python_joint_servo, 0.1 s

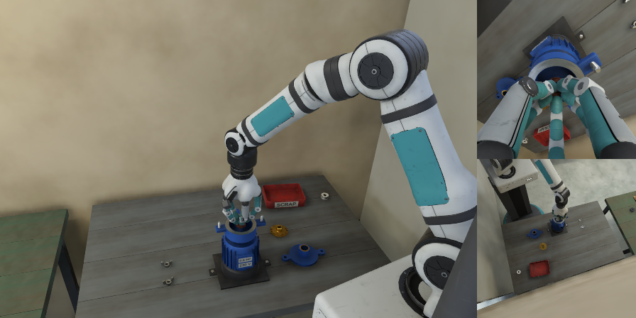R joints -22 26 109 0 45 35, 532 194 202, 1 0 -100, 98 -21 1, 12, tips 0 -12 147, 13 -5 148, 10 11 148, -9 12 148, -15 -2 147. Torso joints 742. Base. Camera -203 558 890, 77 -37 -52, -43 -90 1
arm.servo_j([-0.390, 0.451, 1.894, -0.007, 0.785, 0.610])
arm.gripper.move(0.012)
arm.move_thumb(0.000, -0.012, 0.147)
arm.move_index(0.013, -0.005, 0.148)
arm.move_middle(0.010, 0.011, 0.148)
arm.move_ring(-0.009, 0.012, 0.148)
arm.move_little(-0.015, -0.002, 0.147)
torso.move(0.742)
base.move(0.000, 0.000, 0.000)

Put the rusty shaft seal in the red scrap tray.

arm.servo_j([-0.390, 0.453, 1.893, -0.007, 0.786, 0.610])
arm.gripper.move(0.010)
arm.move_thumb(0.000, -0.004, 0.138)
arm.move_index(-0.003, 0.001, 0.132)
arm.move_middle(-0.002, -0.003, 0.133)
arm.move_ring(0.002, -0.003, 0.133)
arm.move_little(0.003, 0.001, 0.133)
